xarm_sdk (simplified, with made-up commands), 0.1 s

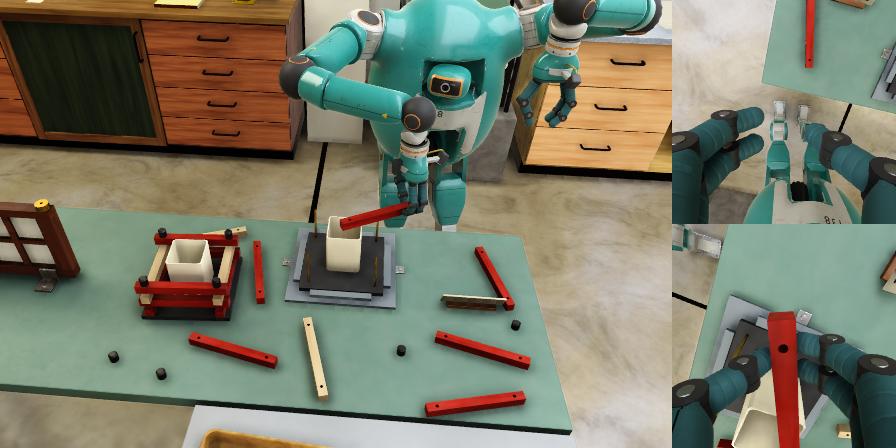R 485 -184 176, -1 1 -100, 96 27 -1, 12, tips 0 -15 144, 12 14 146, -12 14 146. L 466 87 380, 0 0 -100, 0 -100 0, 30, tips 0 24 146, 12 -23 147, -12 -23 147. Base. Camera 1428 -452 945, -75 8 -65, 10 100 1
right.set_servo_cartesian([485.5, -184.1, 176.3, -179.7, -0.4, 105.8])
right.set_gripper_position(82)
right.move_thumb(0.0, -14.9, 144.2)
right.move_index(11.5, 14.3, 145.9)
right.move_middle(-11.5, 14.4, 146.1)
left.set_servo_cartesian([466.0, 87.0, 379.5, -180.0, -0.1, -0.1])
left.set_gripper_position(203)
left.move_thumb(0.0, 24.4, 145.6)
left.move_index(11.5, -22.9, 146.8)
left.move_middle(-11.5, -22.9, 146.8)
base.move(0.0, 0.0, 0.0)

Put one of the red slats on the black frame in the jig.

right.set_servo_cartesian([476.5, -207.4, 173.8, -179.6, -0.4, 96.5])
right.set_gripper_position(0)
right.move_thumb(0.0, 8.7, 132.2)
right.move_index(11.5, -6.3, 136.9)
right.move_middle(-11.5, -5.6, 137.1)
left.set_servo_cartesian([466.1, 87.0, 379.3, -179.9, -0.1, -0.1])
left.set_gripper_position(201)
left.move_thumb(0.0, 23.7, 146.0)
left.move_index(11.5, -22.6, 146.9)
left.move_middle(-11.5, -22.6, 146.9)
